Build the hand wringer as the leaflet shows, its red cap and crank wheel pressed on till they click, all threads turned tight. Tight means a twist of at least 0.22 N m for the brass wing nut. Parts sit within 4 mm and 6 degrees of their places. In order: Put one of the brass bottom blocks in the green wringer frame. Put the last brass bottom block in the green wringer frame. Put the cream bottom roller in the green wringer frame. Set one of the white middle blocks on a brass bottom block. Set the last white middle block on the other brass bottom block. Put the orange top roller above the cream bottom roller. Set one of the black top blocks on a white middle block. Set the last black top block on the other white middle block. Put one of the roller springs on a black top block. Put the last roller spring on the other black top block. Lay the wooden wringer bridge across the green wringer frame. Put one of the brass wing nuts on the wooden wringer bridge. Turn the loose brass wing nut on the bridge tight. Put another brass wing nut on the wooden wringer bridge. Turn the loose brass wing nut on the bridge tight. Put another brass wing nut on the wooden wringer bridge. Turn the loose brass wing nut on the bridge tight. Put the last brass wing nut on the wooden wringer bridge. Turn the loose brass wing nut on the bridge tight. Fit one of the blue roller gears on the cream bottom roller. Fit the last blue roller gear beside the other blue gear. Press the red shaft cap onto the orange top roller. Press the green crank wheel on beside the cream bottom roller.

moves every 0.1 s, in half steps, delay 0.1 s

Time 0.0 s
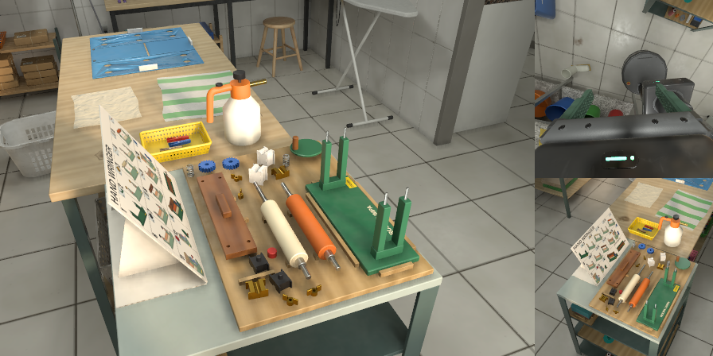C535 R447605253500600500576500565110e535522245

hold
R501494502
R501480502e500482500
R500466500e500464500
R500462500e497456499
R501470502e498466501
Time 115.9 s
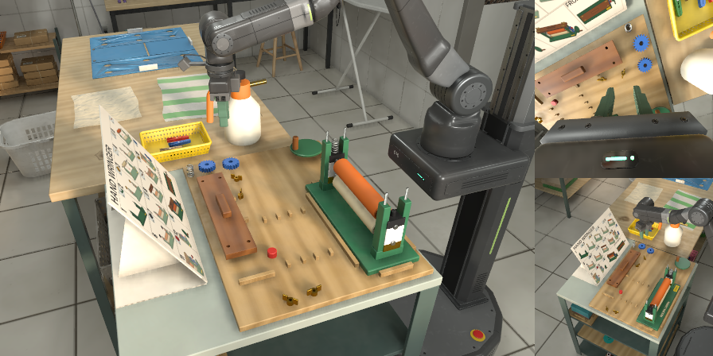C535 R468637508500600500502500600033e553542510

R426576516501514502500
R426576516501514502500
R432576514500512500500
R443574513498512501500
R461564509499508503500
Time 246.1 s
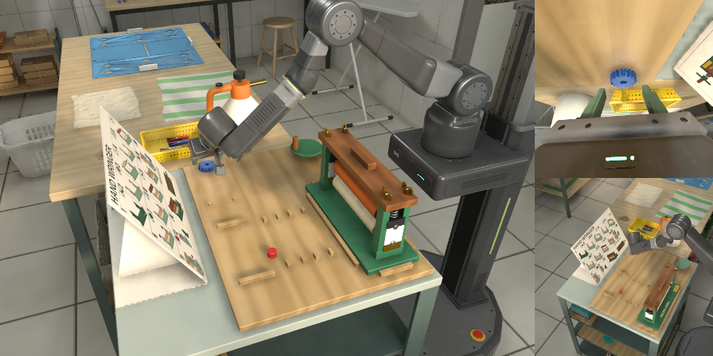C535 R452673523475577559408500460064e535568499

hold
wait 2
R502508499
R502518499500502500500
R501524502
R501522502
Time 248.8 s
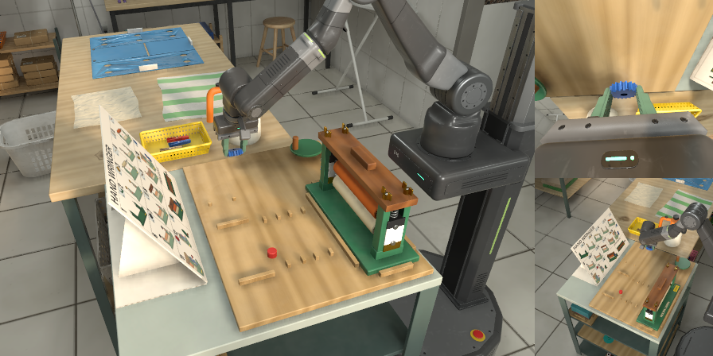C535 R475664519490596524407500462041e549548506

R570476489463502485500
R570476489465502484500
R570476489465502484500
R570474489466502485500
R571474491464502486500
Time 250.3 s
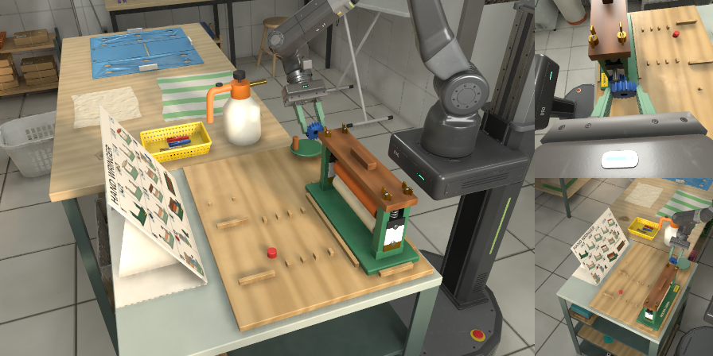C535 R530643510524570432406500467041e571528531

R526514478491500496500
R513514483
hold
hold
hold
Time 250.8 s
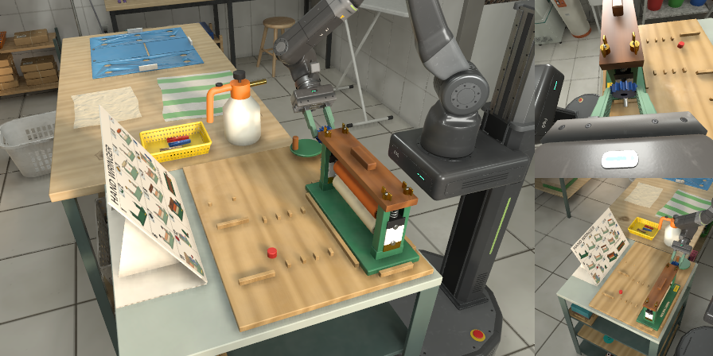C535 R535645507525564428406501467041e569529532

R502520499
R502538496
R503544494
R505536493499500503500
R507522491
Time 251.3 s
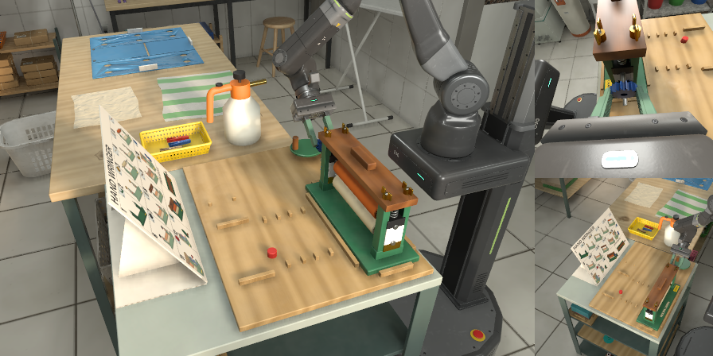C535 R535652506526564428406501467041e564532532

R507506491
R506500490
R506498490
R507498489
R506498487
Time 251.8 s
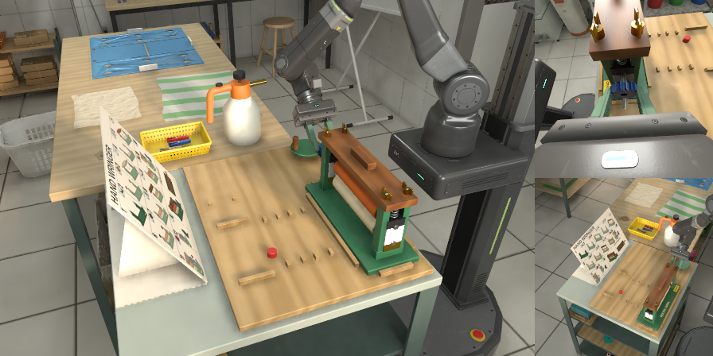C535 R536655504525564428406499467041e563534532

hold
hold
hold
R506498487
R512500477
R512500477
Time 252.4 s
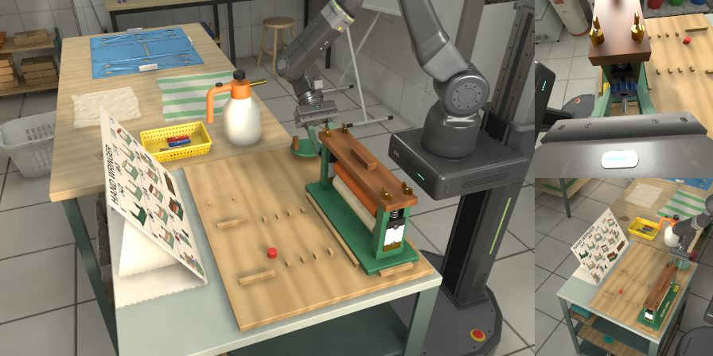C535 R537655501525564427406500467040e563533530

R509498483
hold
R502498496
hold
hold
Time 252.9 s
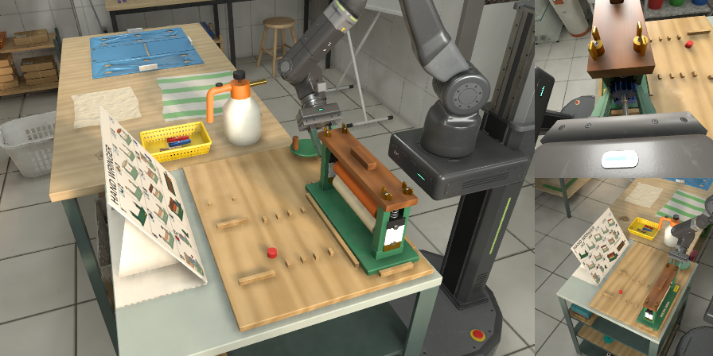C535 R538655497525564428406499467040e564532528

hold
hold
R502500499500500500518
hold
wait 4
R501490509
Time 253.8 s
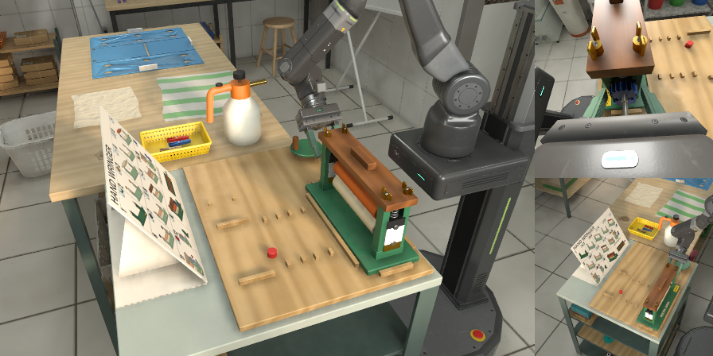C535 R538655497525564428406500467058e564533528

R495474526
R487454533504500502495
R484436528511500503500
R484418509519500505487
R487408486527500510500
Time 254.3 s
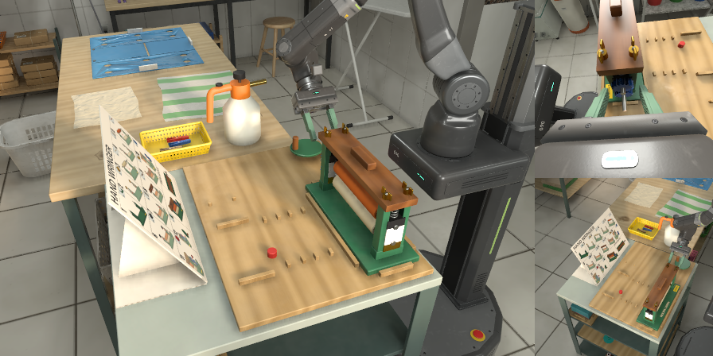C535 R534643504524569431406500467046e571528530

R485410467530500512493
R480420454533500513500
R473438442535500512500
R468458426535500512500
R462478416533500513500
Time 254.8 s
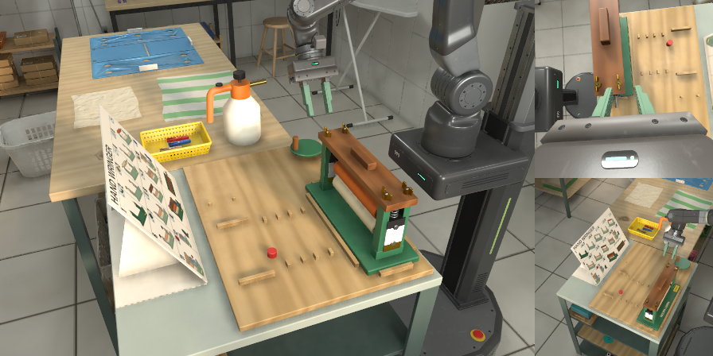C535 R528623492515588456406500467038e595518521

R461492409532500511500
R460500408532500511497
R459502406530500512500
R460502408530500512500
R460500408529500511500
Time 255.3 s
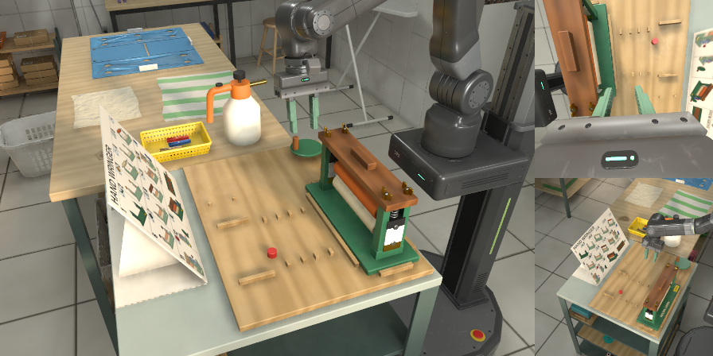C535 R517621467506599485406500467036e592520507

R460502408530500512500
R461506409530500512500
R463518417531500514500
R467536429533500513500
R475556445533500513500
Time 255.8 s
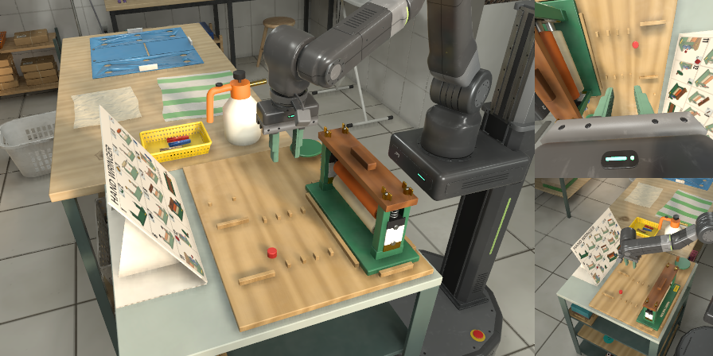C535 R507623445496599512406500467035e582532485

R479576461533500513500
R484590477533500513500
R489598485532500511500
R489600490530500512500
R492600491530500512500
